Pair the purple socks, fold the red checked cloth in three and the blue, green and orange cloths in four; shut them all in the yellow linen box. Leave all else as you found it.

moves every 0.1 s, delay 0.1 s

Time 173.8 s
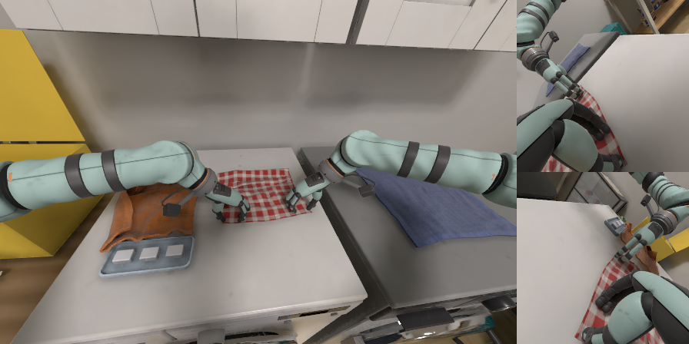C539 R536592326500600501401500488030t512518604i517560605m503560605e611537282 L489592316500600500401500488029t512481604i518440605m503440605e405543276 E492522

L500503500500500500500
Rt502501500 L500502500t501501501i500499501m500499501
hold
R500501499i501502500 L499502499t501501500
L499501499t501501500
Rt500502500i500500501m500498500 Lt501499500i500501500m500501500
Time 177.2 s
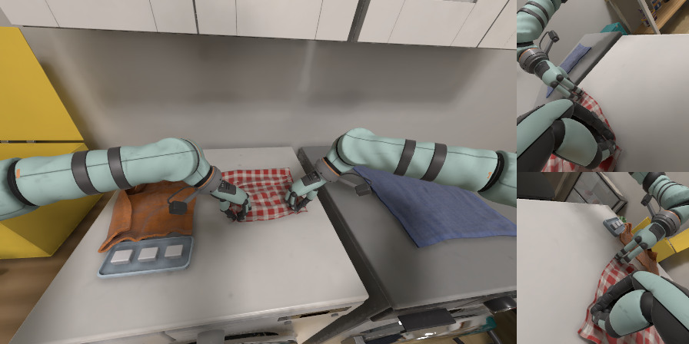C540 R533591325500600500401500488000t512539602i518544604m503546604e610536282 L492591316500600500401500488000t514464602i518453604m504452604e407542276 E492522

R498482501502499500500 L498482503502500501500
R498482504503500500500t501496503i500500501m500500502 L498482506503500500500
R499490503t501497503i500498501m500498502 L499489504
Rt501499502m500497501
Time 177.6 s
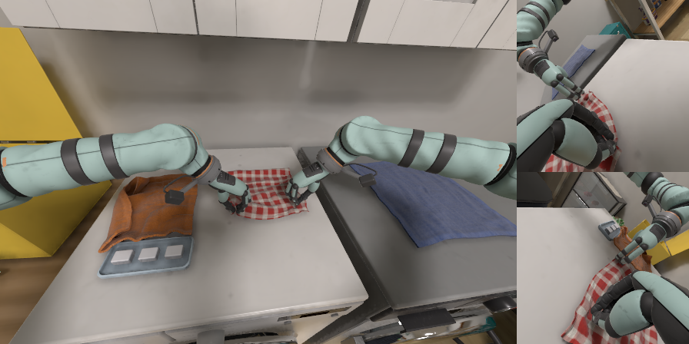C539 R533584326500600503401501488000t512538602i518545605m503546604e610534282 L491584318500600502401500488000t514464602i518452604m504452604e407538276 E492522

Rt501501500i500498500m500499500
Rt501508498i500494498m500497499
Rt501506498i500496498m500499499
R500499498t501502499i500498499
R500500498t501493500i500506500m500506500
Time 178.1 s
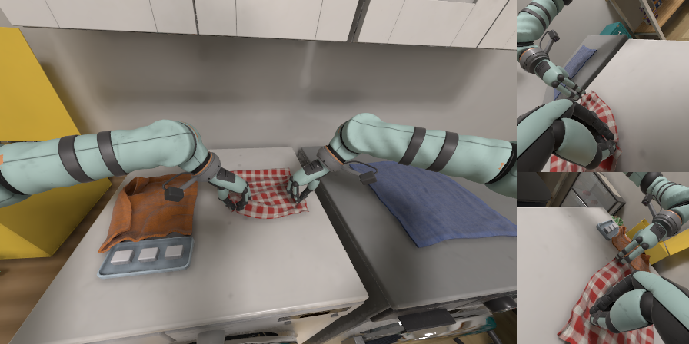C540 R533583327500600503401501488000t512537604i518543605m503543605e609533282 L491583318500600503401500488000t514464602i518452604m504452604e407538276 E492522

R499500498499500500500t501495500i500504500m500503500
R499500498t500493500i500505500m500506500
R499500497t500496500m500502500
Rt500493500i499506500m500506500
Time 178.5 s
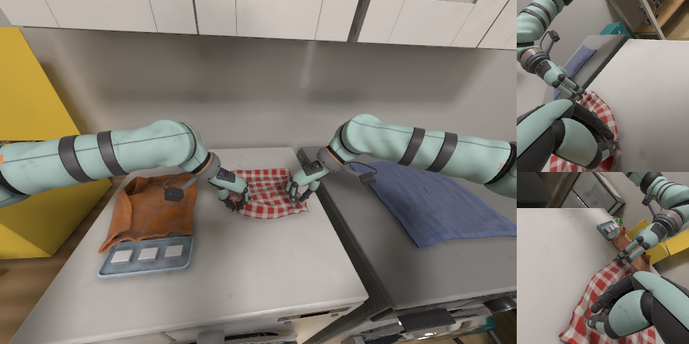C540 R533584326500600502401500488003t513532604i518548605m503547605e609534282 L491583318500600503401500488000t514464602i518452604m504452604e407538276 E492522

R500500498t500497500i499503500m500502500
R500500498t500494500i500506500m500506500
R499500498499500500500t500499500i500502500m500502500 L499498499
R499500498t500494500i500506500m500507500
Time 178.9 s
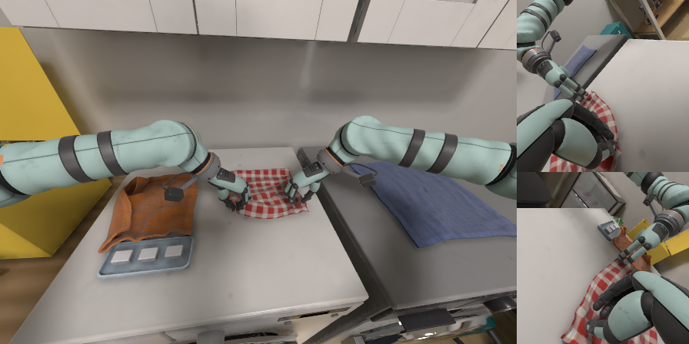C540 R533584326500600502401500488013t513526604i518553605m503552605e610534282 L491583318500600503401500488000t514464602i518452604m504452604e407538276 E492522

Rt500499500i500502500m500502500
R500499497t500493500i500506500m500506500
R499500497t500498500i500501500m500501500
R499500498t500493500i500506500m500506500
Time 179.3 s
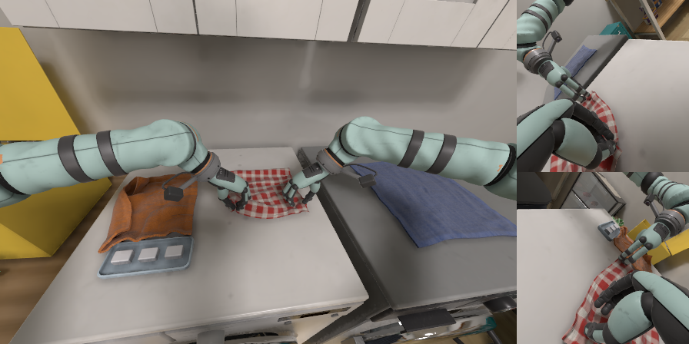C540 R533585325500600501401500488022t512522604i518557605m503557605e610534282 L491583318500600503401500488000t514464602i518452604m504452604e407538276 E492522

R499500498499499500500t500493500i500507500m500507500
R500502498
R500506498
R500508499
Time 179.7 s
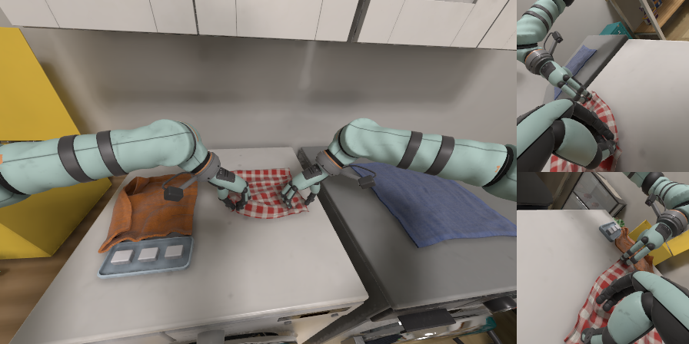C540 R533586325500600500401500487037t512515604i518565605m503564605e610535282 L491583318500600503401500488000t514464602i518452604m504452604e407538276 E492522

R499508499
R499505499
hold
hold
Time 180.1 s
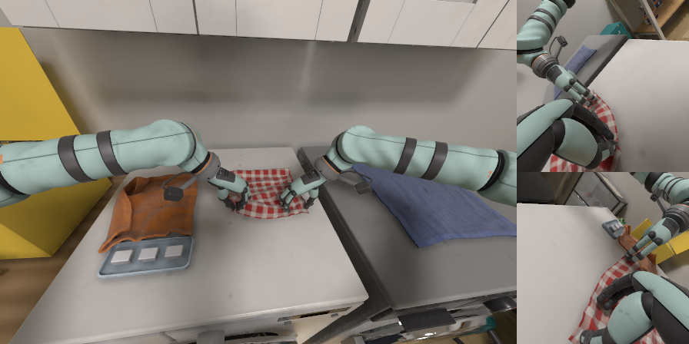C540 R533590325500600500401500487039t512514604i518566605m503566605e610536282 L491583318500600503401500488000t514464602i518452604m504452604e407538276 E492522

hold
R500502499
R500507499
R500508499 L500499499
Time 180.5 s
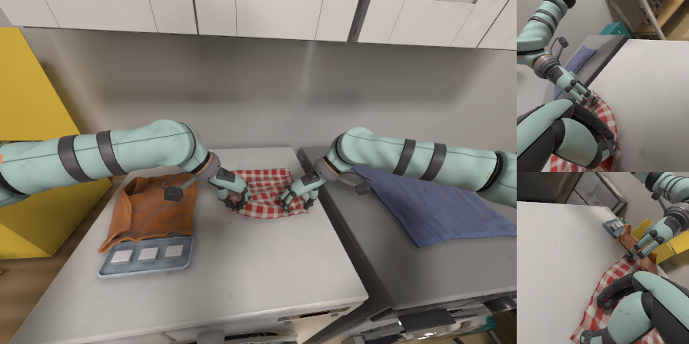C539 R533591325500600500401500487039t512514604i518566605m503566605e610537283 L491583318500600503401500488000t514464602i518452604m504452604e407538276 E492522

R500505498
hold
R500504499
Rt502500501
R500503499m500500501
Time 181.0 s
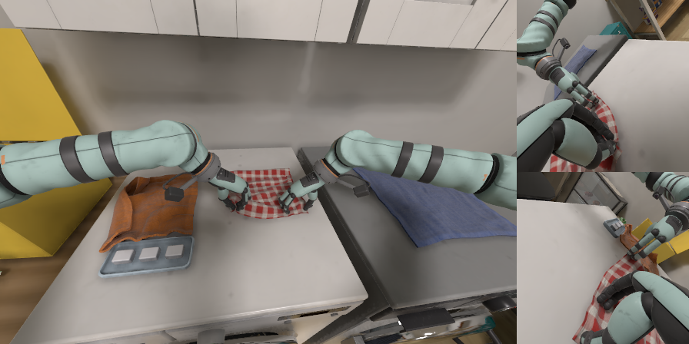C539 R532592325500600500401500487040t512513604i517565605m503565605e610538283 L491584319500600503401500488000t514464602i518452604m504452604e407538277 E492522

R501502499
R501502499
hold
Rt502501500i500499500m500499500
R500502499t501501500
Rt501502500m500498500
R500501499t501505499i500498500
Rt501511498i500494499m500497499
R499502499t501517497i500490499m500495499
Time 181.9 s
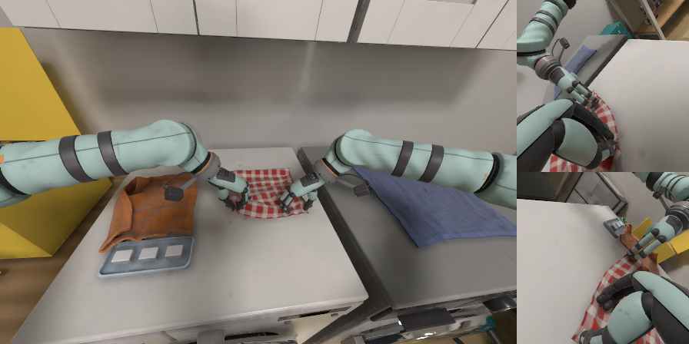C539 R532591325500600500401500487038t512514605i518565605m503564605e610537283 L491583319500600503401500488000t514464602i518452604m504452604e407538277 E492522

Rt501514497i500490498m500495499
Rt501507499i500494500
Rt500500501m500497500
R501502499t500496502i500500501 Li499508497
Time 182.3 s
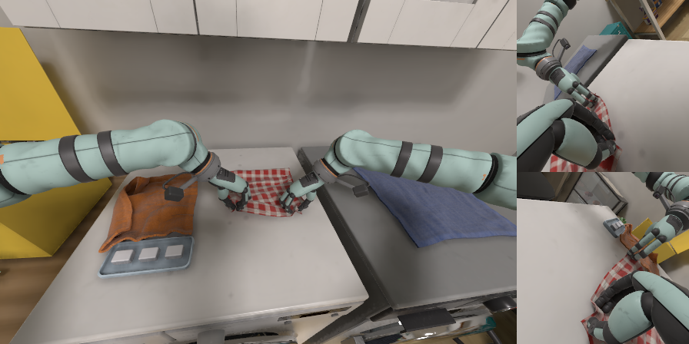C539 R532592325500600500401500487015t514529602i518556604m503559604e610537283 L491583319500600503401500488000t514464602i518452604m504452604e407538276 E492522

hold
Rt500497501
Rm500499501
Rt499497501m500500501 Lm500503499
Rt499494501i500503501m500502501
Rt499491501i500505501m500504501
R500502499
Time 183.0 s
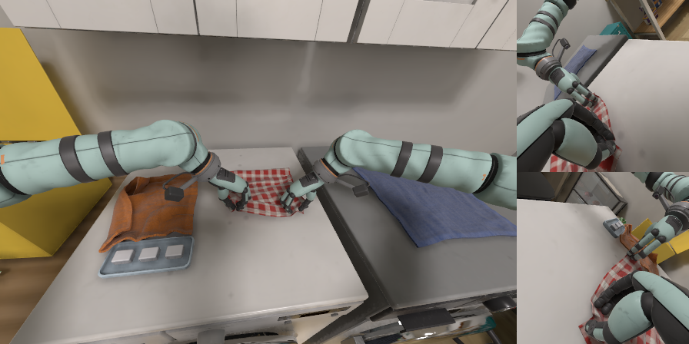C539 R532592325499600500401499487019t513525604i518556605m503557605e610538283 L491583319500600503401500488000t514464602i517452604m504452604e408538277 E492522

Rt500492500i500506500m500504500
Rt500493500i500506500m500504500
Rm500504500
Rt500498501i500503501m500501501
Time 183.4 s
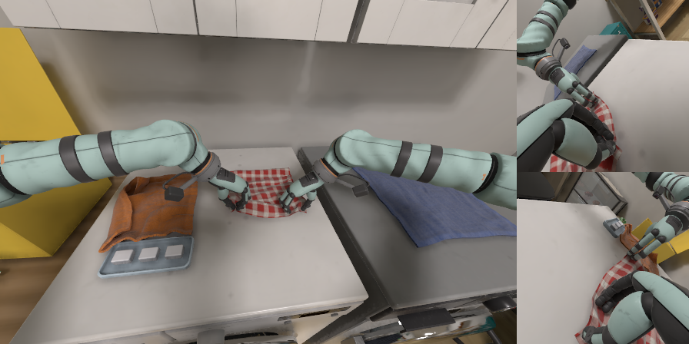C539 R532592325500600500401500487030t512518604i517560605m503561605e609537283 L491583319500600503401500488000t514464602i517452604m504453604e407538277 E492522

Rt501504500i500499500m500499500
Rt501511499i500495500m500497500
Rt502517496i500491498m500495498
Rt501516496i500491498m500495499
Ri500492498m500495499
